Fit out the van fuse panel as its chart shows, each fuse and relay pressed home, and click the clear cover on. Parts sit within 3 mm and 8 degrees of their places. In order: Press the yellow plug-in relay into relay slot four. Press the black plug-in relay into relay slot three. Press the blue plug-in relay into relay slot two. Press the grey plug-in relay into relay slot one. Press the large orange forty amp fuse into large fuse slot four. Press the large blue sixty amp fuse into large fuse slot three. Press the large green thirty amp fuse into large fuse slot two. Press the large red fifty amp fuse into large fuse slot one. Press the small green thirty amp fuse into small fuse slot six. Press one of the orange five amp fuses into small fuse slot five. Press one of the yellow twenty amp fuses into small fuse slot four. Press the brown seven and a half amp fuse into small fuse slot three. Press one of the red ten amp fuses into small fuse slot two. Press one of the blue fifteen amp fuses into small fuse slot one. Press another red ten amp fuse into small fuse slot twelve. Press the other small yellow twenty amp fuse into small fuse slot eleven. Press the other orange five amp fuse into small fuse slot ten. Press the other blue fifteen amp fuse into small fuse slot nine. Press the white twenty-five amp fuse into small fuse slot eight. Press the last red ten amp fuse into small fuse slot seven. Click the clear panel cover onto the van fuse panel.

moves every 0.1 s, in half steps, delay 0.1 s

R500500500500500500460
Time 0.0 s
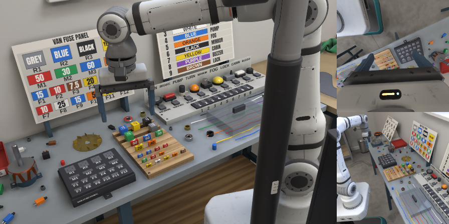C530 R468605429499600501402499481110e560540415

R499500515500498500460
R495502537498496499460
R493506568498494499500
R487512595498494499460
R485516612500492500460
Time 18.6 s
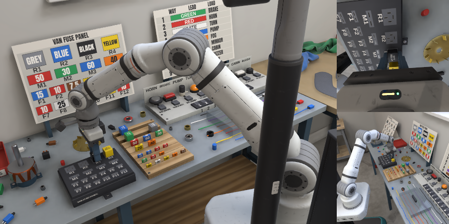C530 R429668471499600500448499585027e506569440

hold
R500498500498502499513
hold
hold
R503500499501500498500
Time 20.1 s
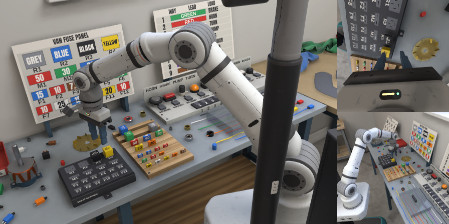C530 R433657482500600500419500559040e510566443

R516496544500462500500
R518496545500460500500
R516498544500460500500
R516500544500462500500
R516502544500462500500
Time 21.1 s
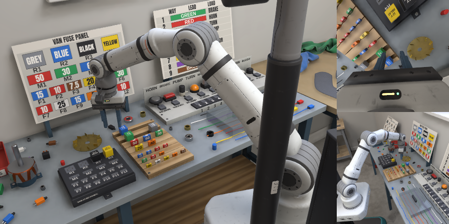C530 R442657504500600500400500495040e513569454

R517512542499462502500
R515516541499462502500
R515518541500460500500
R514522537500460500500
R513526530500464500500
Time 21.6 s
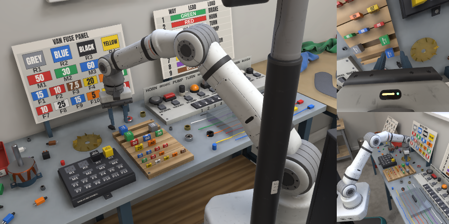C530 R446661514500600499408500461040e514572460

R508528520502472501500
R503520510502480501500
hold
R500502500
hold
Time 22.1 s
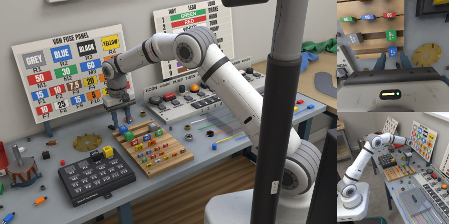C530 R447665517500600500415500448040e513574462

hold
R501516498
R501532498
R501540498
R500530500
R500514500
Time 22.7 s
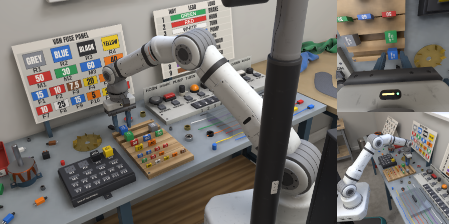C530 R447671517500600500415500448040e512576463

R500504500
hold
R500500500500500500460
hold
hold
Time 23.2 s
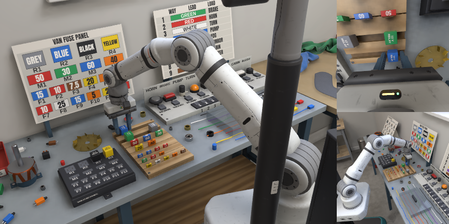C530 R447673517500600500415500448033e512576463

hold
hold
hold
R500490500500502500500
R500472500500506500500
R499452497500514500500
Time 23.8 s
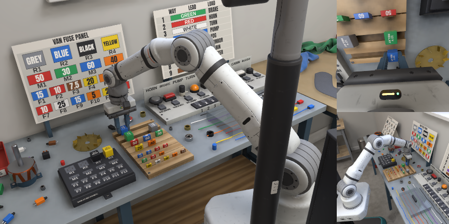C530 R447672517500600500414500449027e512575463

R495440490500526500500
R490440480500534500500
R486444469501538498500
R481450464501538498500
R477458458500540500500
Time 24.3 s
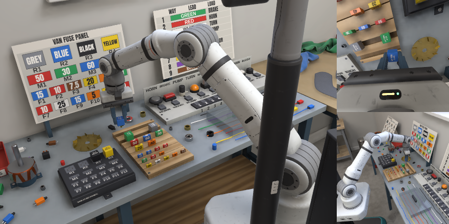C530 R444658512500600500404500472027e514570458

R475466451498540499500
R474472448498538499500
R473478446500538500500
R473482446500538500500
R472486443500538500500
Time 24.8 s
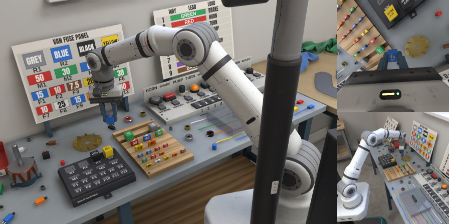C530 R438650500500600500400500506027e512568451

R470490442500538500500
R470494442500540500500
R472498441500540500500
R472502441500538500500
R472508443500538500500
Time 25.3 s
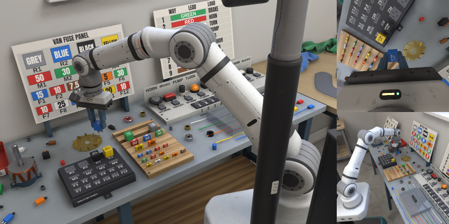C530 R430649486500600500408500539027e509567444

R472512443500538500500
R471516445500538500500
R473520446500538500500
R474526448500540500500
R478536454500540500500
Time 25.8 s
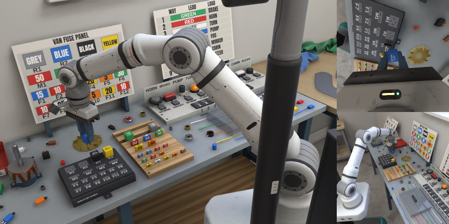C530 R423652472500600500426500567027e505569439

R481546464500538500500
R488546474500532500500
R494538487500524500500
R499524496500514500500
hold
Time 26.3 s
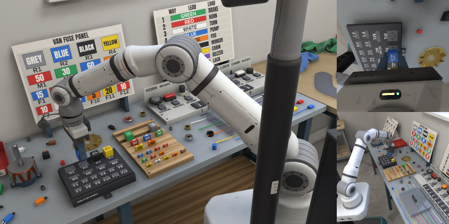C530 R419663465500600500447500585027e501572437

hold
R500498500
hold
hold
R499502502
R499506502500502500500
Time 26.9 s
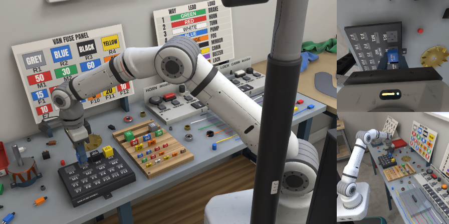C530 R419663465500600500448500585027e501572437

R499512502
R500514500
R500520500
R502526501
R502532501
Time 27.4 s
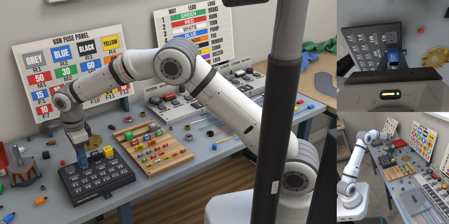C530 R419666465500600500448500586027e500574438

R502538501
R502538501
R502530501
R500516500
R500502500
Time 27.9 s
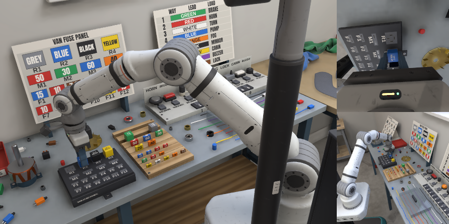C530 R419668465499600501448499586027e500574438

R500498500
hold
hold
R500498500501500498513
hold
hold
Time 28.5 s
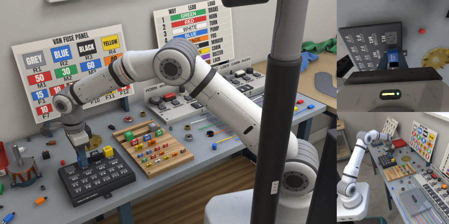C530 R419667465500600501448499586032e500574437

hold
R500498500
R500480500
R504458501498496499500
R511440510499484502500
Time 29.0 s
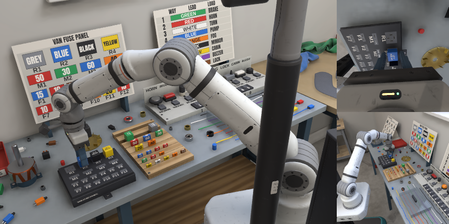C530 R419664465500600500448500585040e501573437

R522436523499470502500
R536444536500462500500
R546456544500460500500
R552468551500460500500
R555474554500460500500
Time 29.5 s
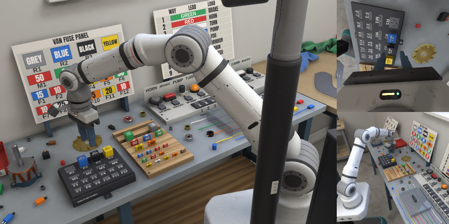C530 R428651474499600500425499566040e510565439

R556482556500460500500
R556486556500460500500
R556490556500460500500
R556494556500460500500
R556498556501460498500
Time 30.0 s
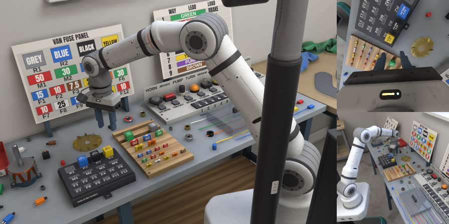C530 R443648488499600500407499536040e519560444

R556500558500460500500
R556502556500460500500
R558506557500460500500
R559510555500460500500
R556514556500460500500
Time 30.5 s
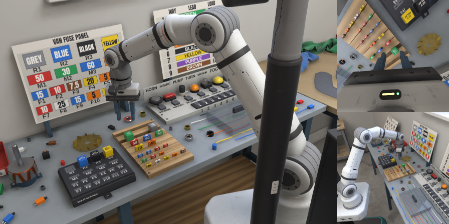C530 R457649502500600500400500502040e525558449

R554518556500460500500
R553524555500460500500
R554530551500462500500
R551538548500462500500
R543546541502462501500
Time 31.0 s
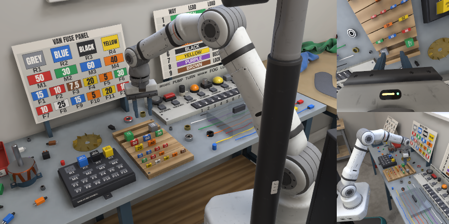C530 R471656515500600499405499468040e530558456

R533552533502464501500
R520548520501472498500
R509534510501480498500
R502518501
hold
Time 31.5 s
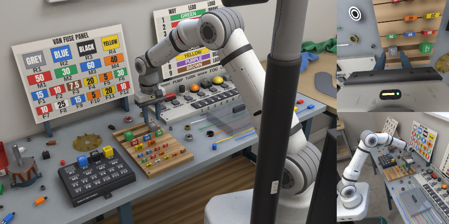C530 R476666520500600500414500448040e529561460

hold
hold
R500518500
R500534500499502502500
R501540498
R500530500500502500500
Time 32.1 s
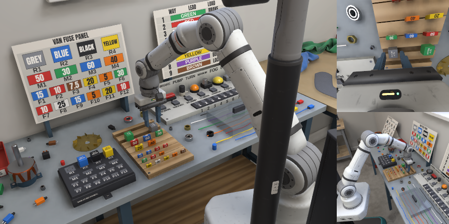C530 R475670519500600500414500449040e528563462

R501516498
hold
hold
R500498500500500500460
hold
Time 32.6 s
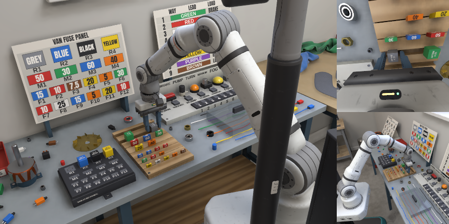C530 R475673519500600500414500449040e527564462

hold
hold
hold
hold
R500496500
R500478500500504500500
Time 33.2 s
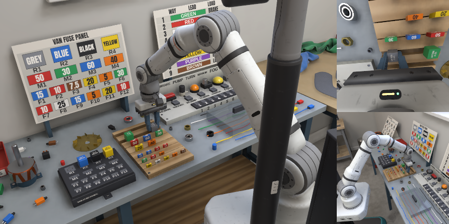C530 R475673519500600500414500449027e527564462

R499456497500508500500
R491432490500520500500
R478420479500530500500
R463420468500538500500
R452430455500540500500
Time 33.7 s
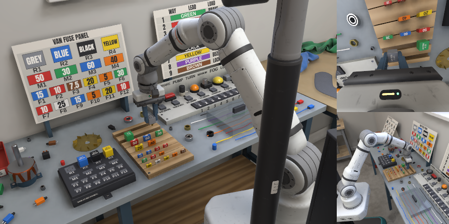C530 R473659517500600500407500464027e530559456

R444442448500540500500
R438452442500540500500
R435462438500540500500
R432470435500540500500
R432478435500538500500
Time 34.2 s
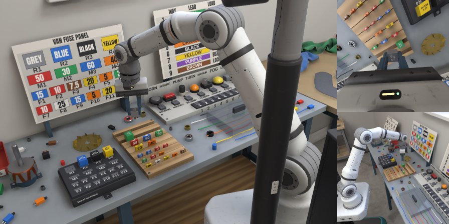C530 R458646503500600500400500498027e525557448

R431484433500538500500
R431490433500540500500
R429494432498540499500
R428500434498540499500
R428504434500540500500
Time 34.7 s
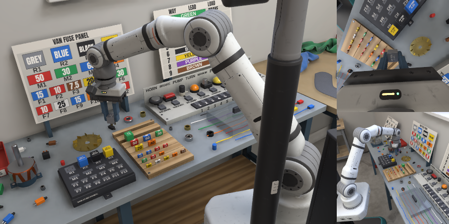C530 R440643487500600500405500532027e516561443

R431510433500540500500
R431514433500540500500
R432522435500540500500
R433528438500538500500
R437538439499538502500
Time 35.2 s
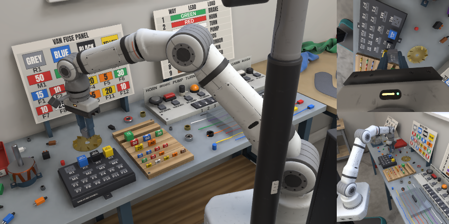C530 R422647471501600500422501562027e504569438

R441548445501540503500
R454558456502538501500
R467562469500532500500
R483552483500522500500
R494536494500514500500
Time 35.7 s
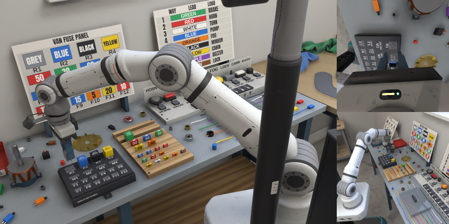C530 R410660460500600500444500583027e495578435

R501516498
hold
hold
hold
R499504502500502500500
R499510502
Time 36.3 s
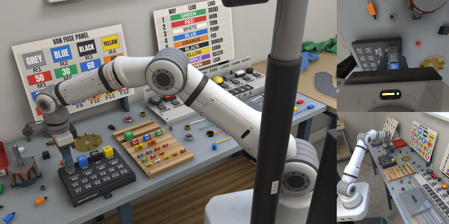C530 R410663459500600500448500585027e495579435

R499514502
R500516500
R500520500
R502528501
R502536501
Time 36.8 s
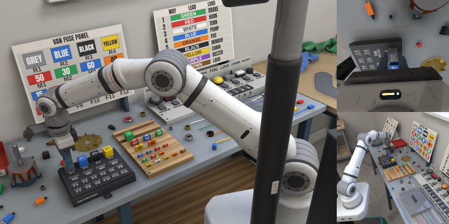C530 R409666459499600500449500586027e494580435

R502540501
R502542501
hold
R500518500
R500502500
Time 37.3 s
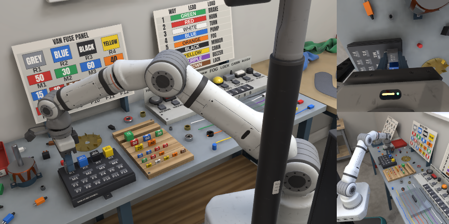C530 R409668459499600500449499586027e494580435

R500500500
hold
hold
R500500500499500497513
hold
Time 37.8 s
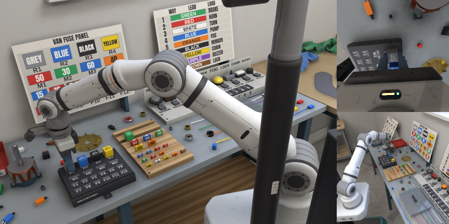C530 R409668459499600500449499586027e494580435

hold
hold
R502488501
R500468500
R513454507500500500481
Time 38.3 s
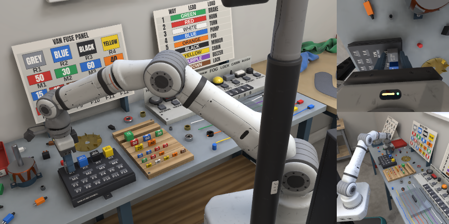C530 R409665460500600500449500586040e494580435

R532454518
R561464532
R583472547
R599482555
R606488559500500500500
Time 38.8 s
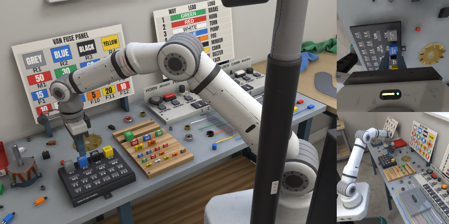C530 R425657468500600500449500586021e506567438

R604494559
R605498557
R605504557
R604508559
R602512558
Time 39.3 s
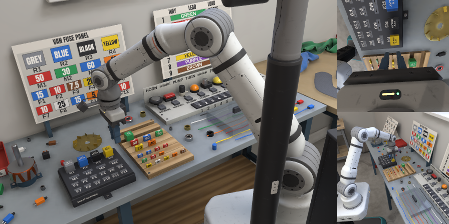C530 R452657482500600500448500586021e523556441

R603518556
R594524551
R582532544
R556534533
R534532518
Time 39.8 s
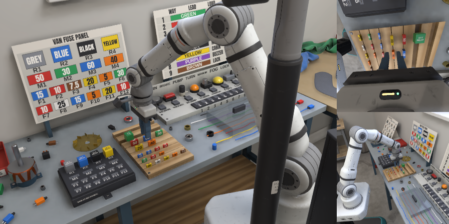C530 R473664493500600500448500586021e532553446

R514522507
R504512501
hold
hold
hold
R500516500
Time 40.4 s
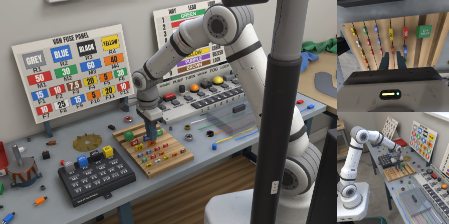C530 R475667494500600500448500586021e532554447

R500530500
R500534500500498500500
R498526499
R498514499
hold
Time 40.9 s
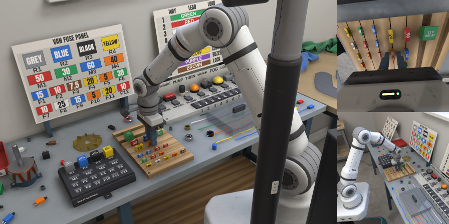C530 R475673494500600500448500585021e529556449

hold
R502498501500500500479
R500500500
R500500500
hold
hold
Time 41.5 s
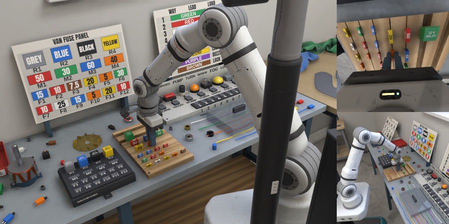C530 R475673495500600500448500585008e529556449

hold
R500490500
R500472500
R492448493
R479430482
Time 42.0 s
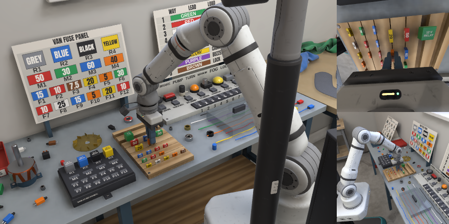C530 R475668494500600500448500585008e531554447

R460428464
R442440447
R429460436
R423478430
R423494430
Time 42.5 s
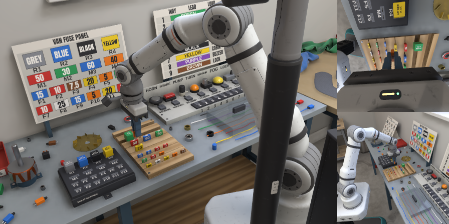C530 R460655482500600500448500585008e529552439

R423508430
R433520438499502502500
R446532449
R465536468
R482532485
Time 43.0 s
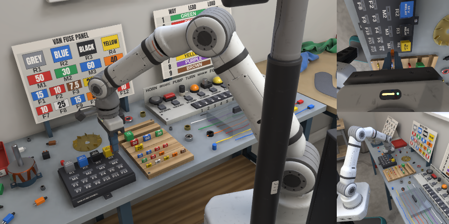C530 R445661468500600500448500586008e519557436

R496522494
R501510498
hold
hold
hold
R500504500
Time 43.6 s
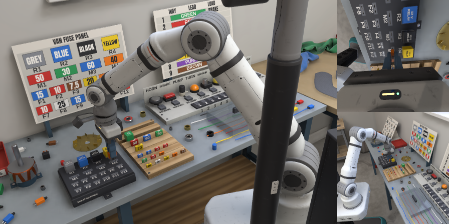C530 R444664467500600500448500586008e517558436

R500508500
R500514500
R500516500
R500522500
R500528500
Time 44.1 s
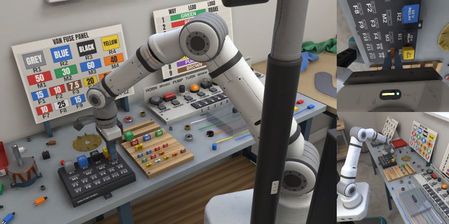C530 R444667467500600500448500586008e516559437

R500532500
R500534500
R500530500
hold
R500516500
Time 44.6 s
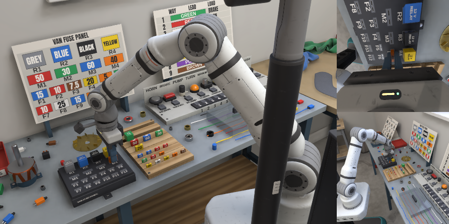C530 R444668467499600501448499586008e515560437

R500504500
R500500500
hold
hold
R500500500500500500513
hold
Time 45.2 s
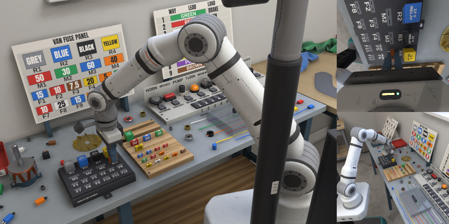C530 R444668467500600500448500586010e515560437

hold
hold
R500496500
R500482500
R501464503
R512454515
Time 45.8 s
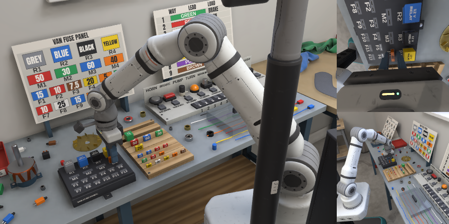C530 R444666467500600500448500586021e517559437

R524456534
R542466560
R555478577
R563490586
R564500589
